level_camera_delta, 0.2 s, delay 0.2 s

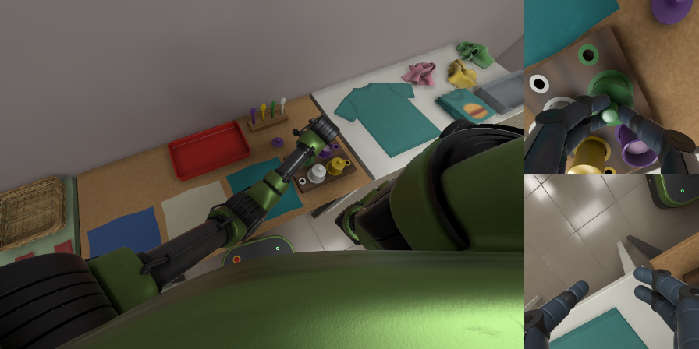R 585 632 288, 0 100 0, -100 0 7, 50, tips 0 -34 146, 12 33 147, -12 33 147. L 196 698 434, 0 100 0, 19 0 98, 7, tips 0 14 144, 12 -10 146, -12 -11 146. Base. Camera 795, 0 91 42, 100 0 0

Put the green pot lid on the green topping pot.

R500500500500500500499t500500500i500500500m500500500 L500499500500500500507t500504500i500496500m500496500 B500500500
